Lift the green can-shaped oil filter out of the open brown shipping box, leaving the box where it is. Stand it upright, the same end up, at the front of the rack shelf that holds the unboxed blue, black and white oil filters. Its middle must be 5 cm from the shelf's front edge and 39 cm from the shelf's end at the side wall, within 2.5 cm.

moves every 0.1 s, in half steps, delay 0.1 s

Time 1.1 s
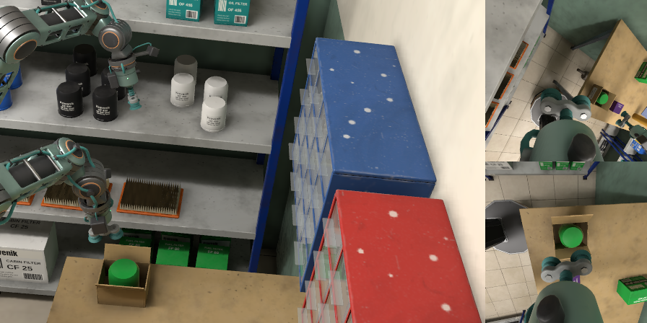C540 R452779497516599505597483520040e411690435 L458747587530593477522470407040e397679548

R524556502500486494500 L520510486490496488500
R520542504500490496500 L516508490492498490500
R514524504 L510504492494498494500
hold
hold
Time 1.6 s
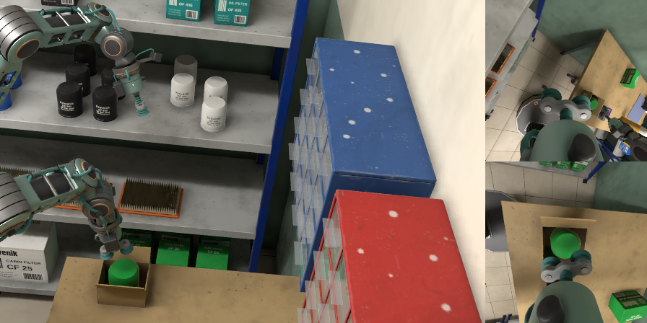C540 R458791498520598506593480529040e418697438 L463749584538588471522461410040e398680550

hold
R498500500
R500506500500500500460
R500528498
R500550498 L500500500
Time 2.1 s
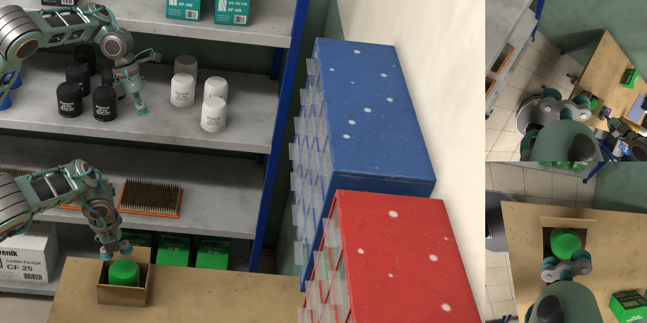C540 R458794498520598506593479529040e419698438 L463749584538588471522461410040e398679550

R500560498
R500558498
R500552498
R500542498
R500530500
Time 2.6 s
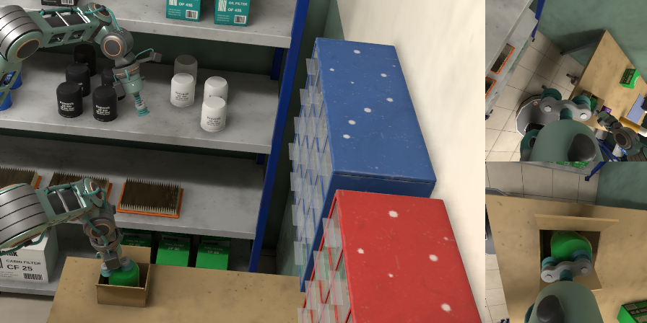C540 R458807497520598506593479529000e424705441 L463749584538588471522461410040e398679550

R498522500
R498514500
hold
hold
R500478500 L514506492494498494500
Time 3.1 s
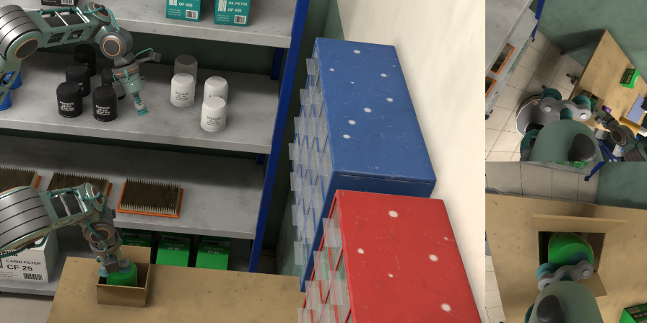C540 R458810497520598507593479529000e425707442 L462749584538588471522461410040e398679550

R500446500500500500500 L526512484488496488500
R500416500 L528514478484496484500
R498400500 L530516472482496482500
R500396500504498502500 L532516468482494482500
R506398500508496502500 L532518466480494482500
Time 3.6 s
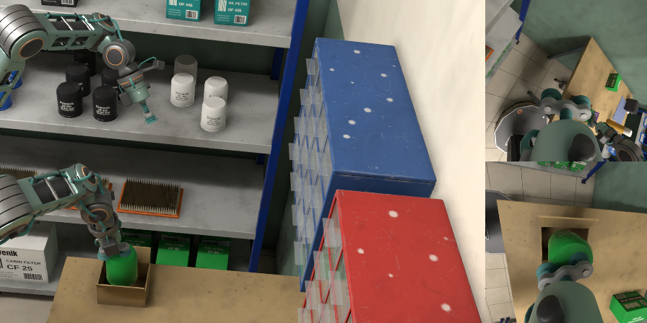C540 R458789497521597508593477529000e416696436 L471753578551577461519446418040e400681553

R522404510514494502500 L529520462480494480500
R540414523518494502500 L525518458480494480500
R558434537522492500500 L519516454478494482500
R573456547524490500500 L515516450478496482500
R581476555526490500500 L517518448478496482500
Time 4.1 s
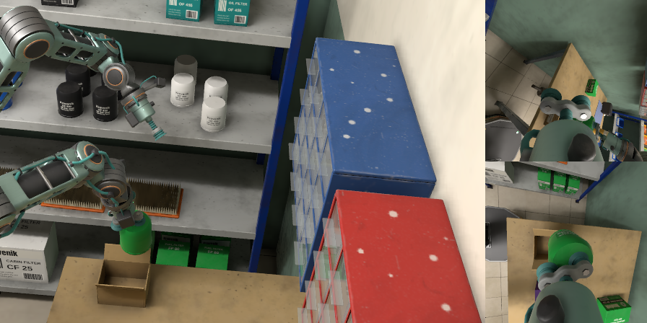C540 R470769505520594526591472531000e415694432 L477758566565558451512428431040e404683556

R585490557526490500500 L521518448480496482500
R585500557526490500500 L523518454482496484500
R583504555524490500500 L525518460482498486500e524518522
R579504553522492498500 L526516466486498488500e518516534
R575504553520494498500 L524516472488498490500
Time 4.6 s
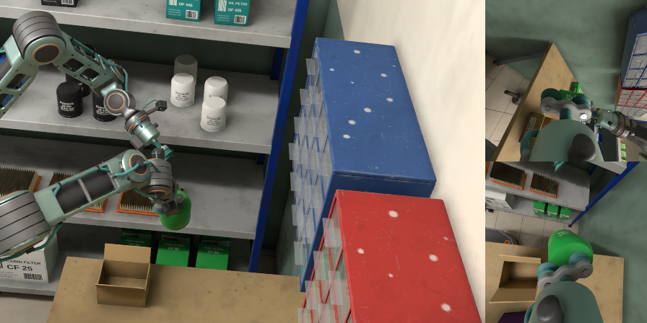C540 R490768519517586547588465532000e425706438 L484762554573541445503417444040e409686559

R563504547516494498500 L520512480
R550504537514494500500 L518508484
R538502527510496500500 L510504490
R528500522506498500500
R512500514 L498498500
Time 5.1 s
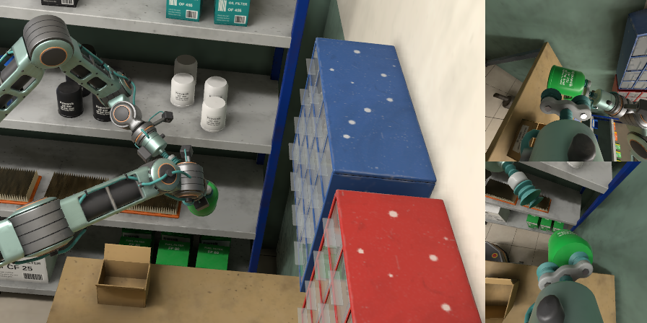C540 R505769530516579559586460531000e432721450 L489765550574536444501415447040e412689561

hold
R498498500
hold
R498498498500498502500
L502500498500500500460
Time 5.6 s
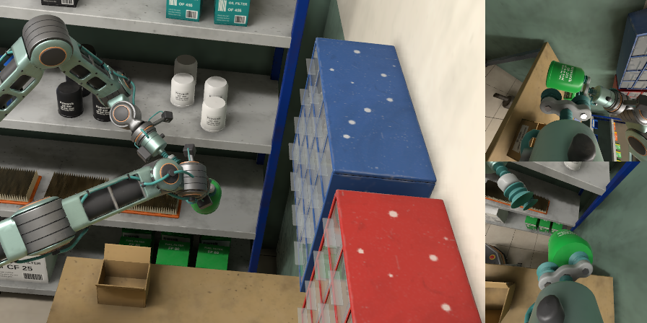C540 R506769531516579559586459530000e432724453 L489765550574536444501415447040e412689560

L518504484496500498500
L538508470494500498500
L546512463494500500500
L546512463
L538512468498500498500
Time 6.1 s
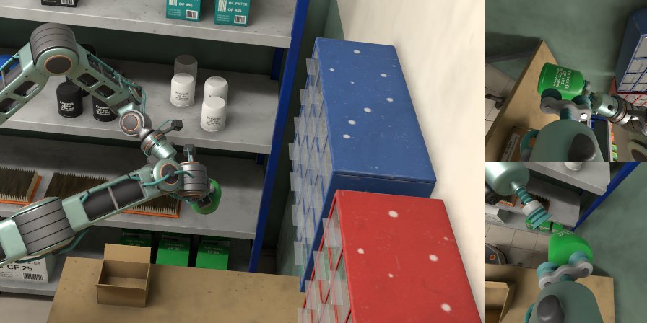C540 R506769531516579560586459530000e432723453 L497767543574533442500413450000e416693558

R498498500 L530512476
L520508482
L514506488
hold
hold
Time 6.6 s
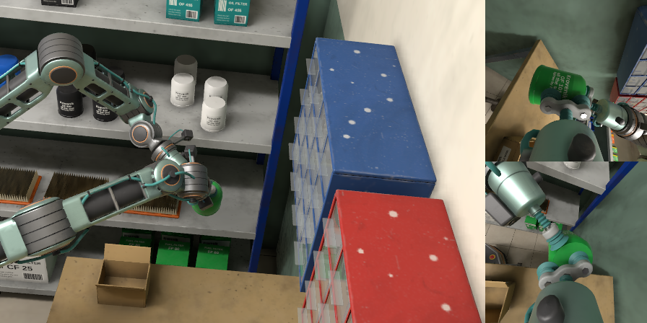C540 R506769531516579559586459530000e432724453 L503769539575533442500413450000e421696554

L504500496
hold
R494498506500498500530
R496498502 L502500498
R498494496500500500500 L504500502500498500500
R496482486 L512498510500494500500
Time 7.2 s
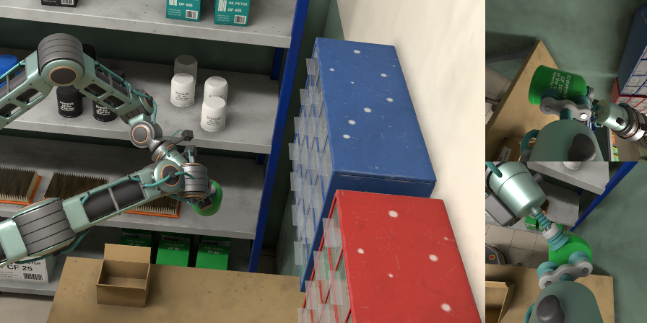C540 R506769531517579560586459530040e432724452 L503769539575534443501413450000e421697554

R490470474 L524494520498490498500
R479454460496504498500 L540496531496480498500
R465444450490508492500 L555498543496472498500
R437450449484512488500 L561498551496468498500
R413464451480514484500 L559498557496464498500
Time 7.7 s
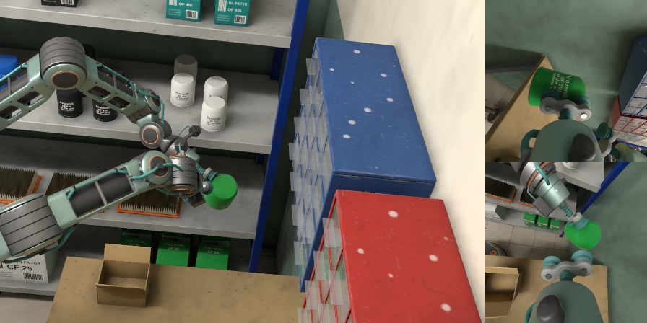C540 R501758521523580555586457528040e429713443 L514769547583534456510413451000e422698553

R401480459478516482500 L551496563496462496500
R402490467478518484500 L537496568496462494500
R414496473480516488500 L515498570496462494500
R430500477484512490500 L493500570496462494500
R444500483490508492500 L473498564496462492500
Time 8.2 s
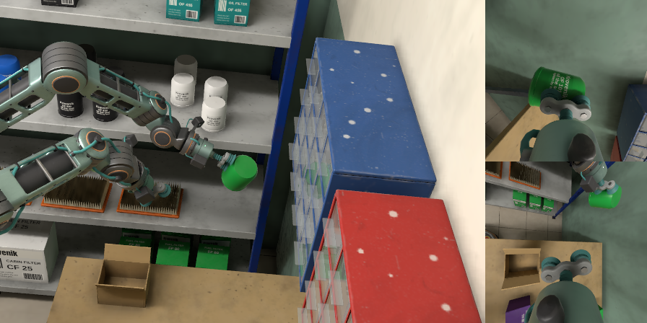C540 R477755511542584535583449523040e413692431 L524769565594532487525412460000e423700551

R460500487494504496500 L457498555496462492500
R480500492496502500500 L447498549496462492500
R494500496 L443500543496462490500
L439502539498462488500
L436500535498464488500
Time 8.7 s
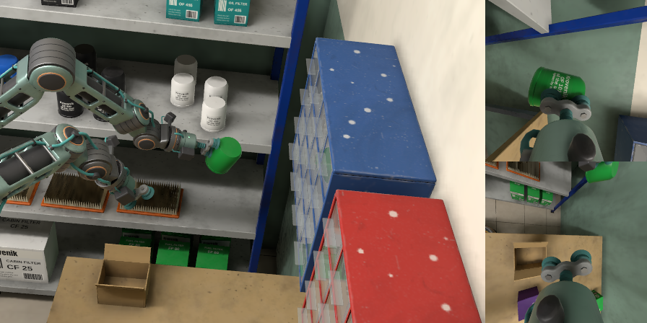C540 R469755508545584530582447523040e407687430 L511770579594527519532409475000e418695545

L436498531498464488500
L434500531498464486500e502506480
L434500533498464484500e512512494
L438500537498464484500e520520496
R500500502 L441504541500464482500e528530492
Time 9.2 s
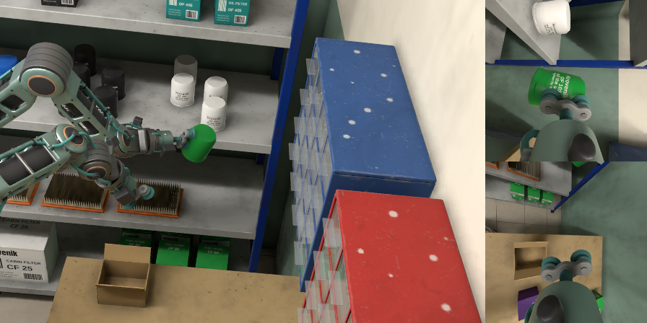C540 R469755508545584530582448523040e407687430 L493770587585520549529405488000e416694539

L441506545502464482500e534542480
L443506551502464482500
L445506555502464480500
L445510563504464480500
L447514571504464480500
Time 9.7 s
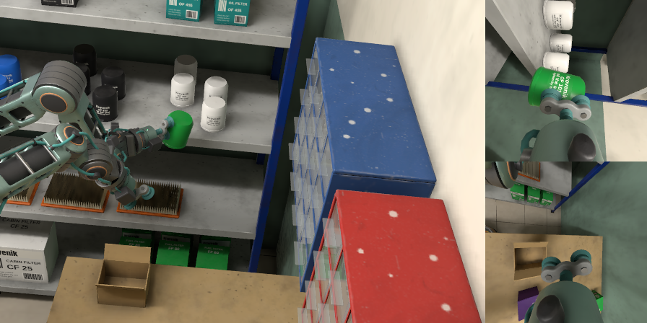C540 R469755508545584530582448523040e407687430 L477773602564509576516401498000e425705536

L453516577504466480500e542562499
L457518579506468482500
L461518575506476486500
L467516568504484490500e528546520
L475510554504490494500e520540504
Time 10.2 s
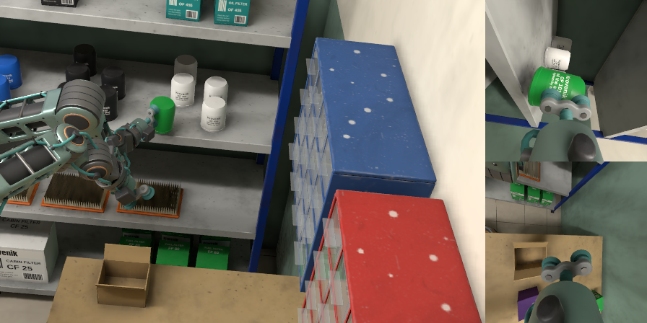C540 R470755508545584530582448523040e407687430 L467778620546501589504400499000e433716539

L482506538e514528504
L490502520
hold
hold
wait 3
L500496500
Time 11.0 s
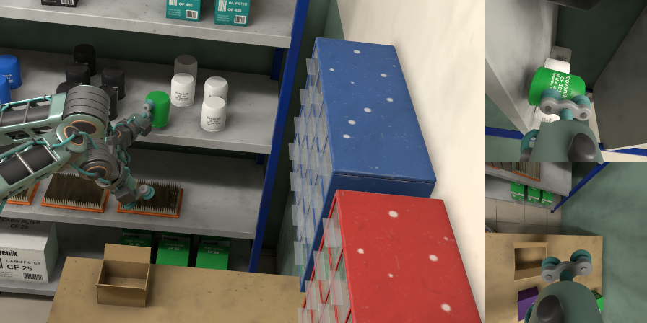C540 R470755508545584530582448523040e407687430 L464780627543500590503400498000e436721541

hold
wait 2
L500500502502500498500
L498504502
L496506504502500500500
L496508504
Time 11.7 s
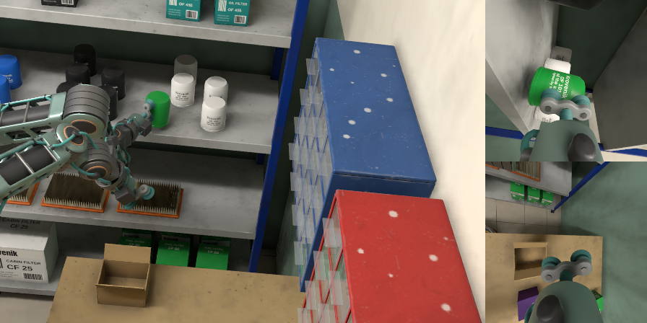C540 R470755508545584530582448523040e407687430 L464780627543500590503400499000e436721541

L498510504502500498500
L498510504502500496500
L498508504
L500508502
L500510502504498496500
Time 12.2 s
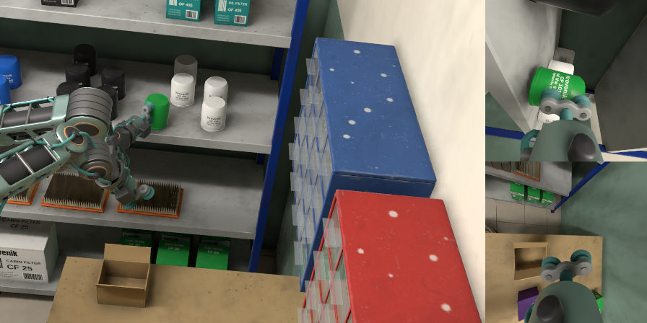C540 R470755508545584530582448523040e407687430 L463783628544501590503400499000e437723542

L498510500
L498510500
L500500500500500502500
L502498502
hold
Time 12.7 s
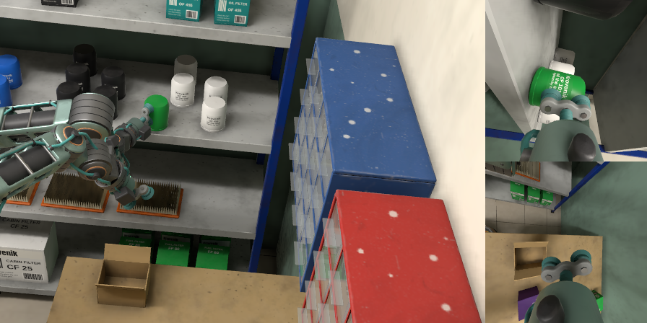C540 R469755508545584530582448523040e407687430 L463784628543500590502400499000e438726542

hold
hold
hold
L500500500504500498530
hold
hold
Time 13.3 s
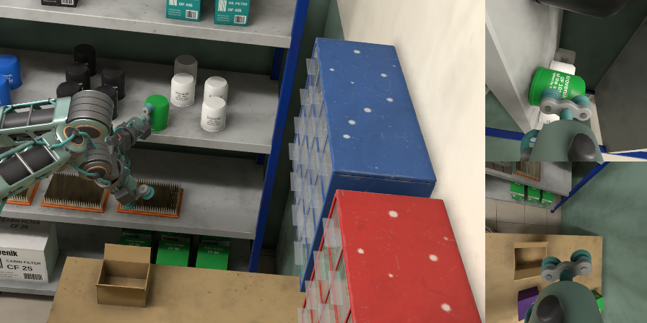C540 R469755508545584530582448523040e407687430 L463784628543500590502400499000e438725542

L500500500
hold
hold
L498498496
L494498488
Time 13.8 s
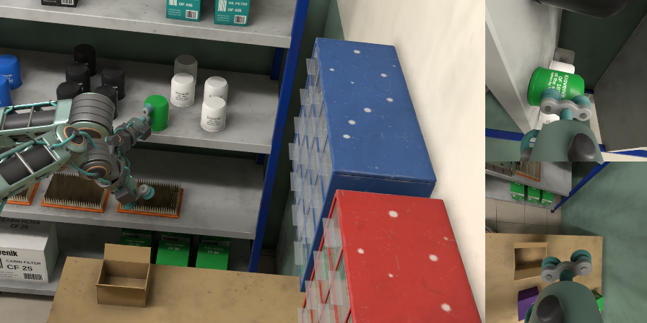C540 R470755508545584530582448523040e407687430 L463784628543499590502400498040e438726542

L488498476500502500500
L481494460500504500500
L479484448500506500500
L485468446500510500500
L491460448500514500500
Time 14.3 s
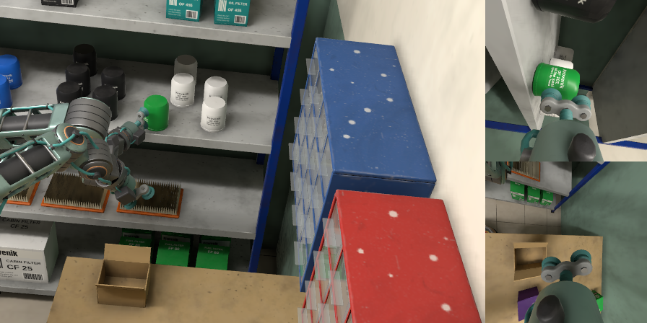C540 R470755508545584530582448523040e407687430 L459782620546499589502400498040e436725535

L495458456500512500500
L498464466500510500500
L500470476500508500500
L500480484
L500492492
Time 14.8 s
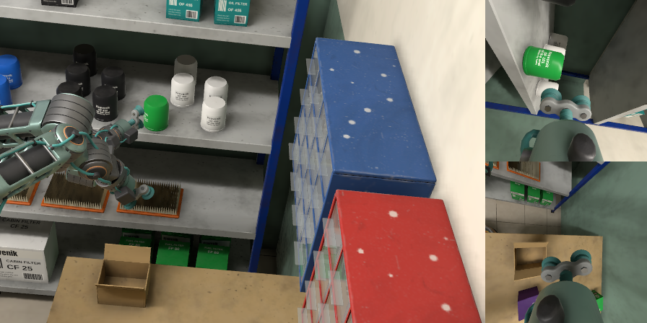C540 R469755508545584530582448523040e407687430 L458772609555499584502400498040e429715525

L500498498
hold
hold
hold
hold
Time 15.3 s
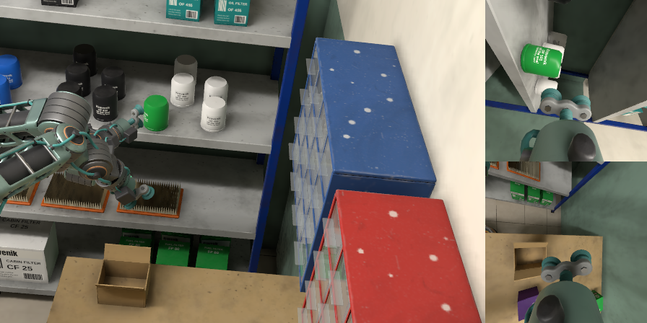C540 R470755508545584530582448523040e407687430 L458771608555499583502400498040e428714524

hold
hold
hold
hold
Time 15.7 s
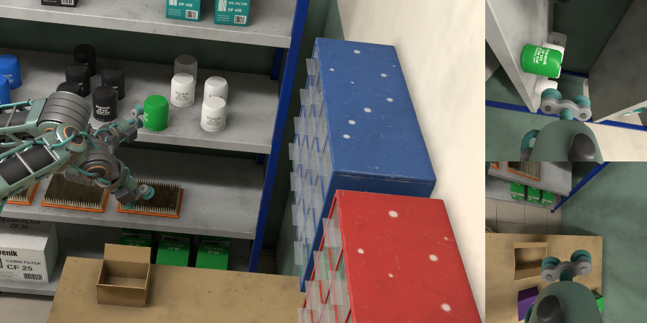C540 R469755508545584530582448523040e407687430 L458771608555499583502400498040e428714524

hold
hold
hold
hold
L500500500
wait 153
done
